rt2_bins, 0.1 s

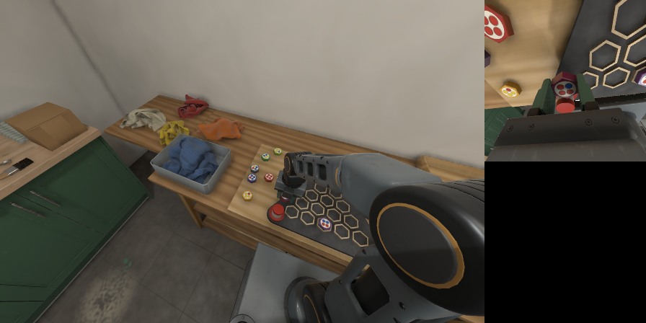R 356 147 81, 0 0 -100, -3 -100 0, 38. Base. Camera 12 195 635, 60 23 -76, 36 -93 0

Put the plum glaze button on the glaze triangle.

0 122 110 128 128 128 128 173 128 128 128
